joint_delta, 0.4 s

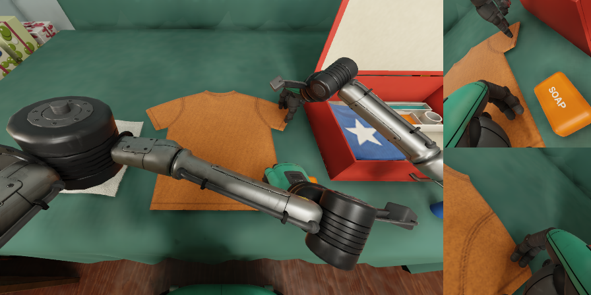R joints 73 41 -46 95 35 -72 40, 702 -208 33, 0 0 -100, 100 -2 0, 45, tips 15 17 125, 24 77 125, 6 77 125, -10 40 66, -21 39 60. L joints 104 -1 -99 109 39 -101 109, 432 -145 34, 0 0 -100, -100 2 0, 45, tips 15 -17 124, 24 -77 125, 6 -77 125, -10 -40 66, -21 -39 59. Torso joints 21. Base. Head 0 27. Camera 295 0 435, 56 0 -83, 0 -100 0

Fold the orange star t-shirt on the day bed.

R498499499498498504500501t500500500m500499500r500500499l500500500 L497499496498496502502499t500500501i500500500m500501500r500500500l500500500 B500500500
